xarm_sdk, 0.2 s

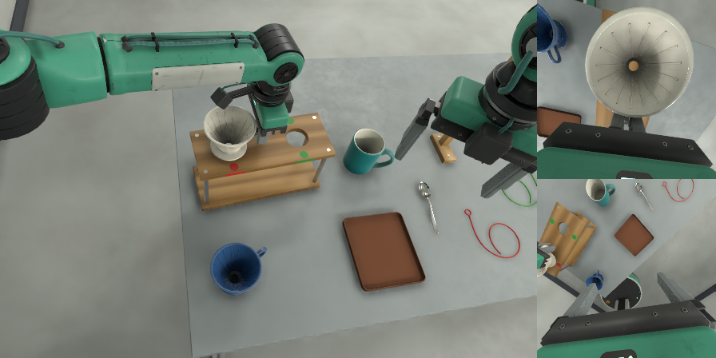R 666 -197 400, 0 0 -100, 0 -100 0, 110. L 754 91 179, 1 1 -100, 76 65 1, 8. Camera 305 -51 786, 51 12 -85, 42 -90 12
right.set_servo_cartesian([665.5, -196.5, 400.1, -180.0, 0.2, -0.1])
right.set_gripper_position(850)
left.set_servo_cartesian([754.2, 90.8, 178.9, 179.2, 0.1, 130.7])
left.set_gripper_position(61)

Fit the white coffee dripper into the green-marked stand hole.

right.set_servo_cartesian([665.0, -196.5, 400.5, -180.0, 0.1, -0.1])
left.set_servo_cartesian([754.8, 84.3, 199.8, 179.5, -0.1, 126.1])
left.set_gripper_position(0)
